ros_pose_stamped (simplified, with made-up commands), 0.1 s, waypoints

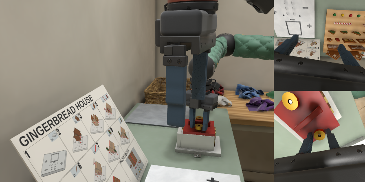R 609 113 100, 0 0 -100, -97 23 0, 37. L 519 631 347, 0 0 -100, 0 100 0, 110. Base. Camera 436 968 453, 42 -87 -25, -90 -43 -2
right_pose: {position: {x: 0.6090, y: 0.1126, z: 0.1003}, orientation: {x: 0.619, y: -0.785, z: 0.001, w: 0.000}}
right_gripper: {position: 0.0371}
left_pose: {position: {x: 0.5189, y: 0.6312, z: 0.3468}, orientation: {x: 0.001, y: -1.000, z: 0.002, w: 0.002}}
left_gripper: {position: 0.1100}
base: {forward: 0.0000, left: 0.0000, turn_left: 0.000}

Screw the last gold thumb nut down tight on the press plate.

right_pose: {position: {x: 0.6089, y: 0.1126, z: 0.1008}, orientation: {x: 0.619, y: -0.785, z: 0.002, w: 0.000}}
right_gripper: {position: 0.0201}
left_pose: {position: {x: 0.5188, y: 0.6313, z: 0.3469}, orientation: {x: 0.001, y: -1.000, z: 0.001, w: 0.001}}
base: {forward: 0.0000, left: 0.0001, turn_left: 0.000}
